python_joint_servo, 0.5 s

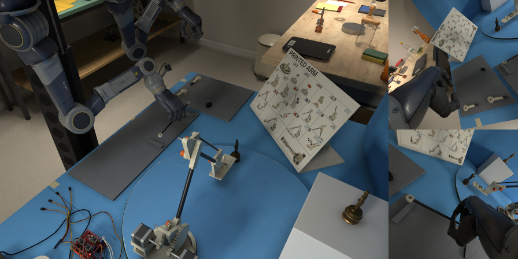R joints -13 19 -54 88 -21 -89 74, 391 63 62, 0 0 -100, 99 -17 0, 0, tips 18 37 106, 19 52 108, 7 44 64, -10 41 58, -21 40 52. L joints 88 22 -34 127 44 -111 -24, 323 389 251, 0 0 -100, -100 1 0, 7, tips 17 -31 106, 18 -63 108, 7 -44 74, -10 -41 66, -22 -39 60. Torso joints 622. Base. Camera 831 -776 816, -30 70 -65, 92 39 -1
right.servo_j([-0.226, 0.331, -0.937, 1.529, -0.360, -1.562, 1.297])
right.gripper.move(0.000)
right.move_thumb(0.018, 0.037, 0.106)
right.move_index(0.019, 0.052, 0.108)
right.move_middle(0.007, 0.044, 0.064)
right.move_ring(-0.010, 0.041, 0.058)
right.move_little(-0.021, 0.040, 0.052)
left.servo_j([1.529, 0.376, -0.601, 2.211, 0.773, -1.929, -0.418])
left.gripper.move(0.007)
left.move_thumb(0.017, -0.031, 0.106)
left.move_index(0.018, -0.063, 0.108)
left.move_middle(0.007, -0.044, 0.074)
left.move_ring(-0.010, -0.041, 0.066)
left.move_little(-0.022, -0.039, 0.060)
torso.move(0.622)
base.move(0.000, 0.000, 0.000)

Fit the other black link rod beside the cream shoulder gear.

right.servo_j([-0.229, 0.338, -0.939, 1.535, -0.354, -1.575, 1.296])
right.move_thumb(0.018, 0.041, 0.104)
right.move_index(0.020, 0.047, 0.105)
right.move_ring(-0.010, 0.043, 0.056)
right.move_little(-0.021, 0.041, 0.051)
left.move_index(0.018, -0.064, 0.108)
left.move_little(-0.022, -0.040, 0.059)
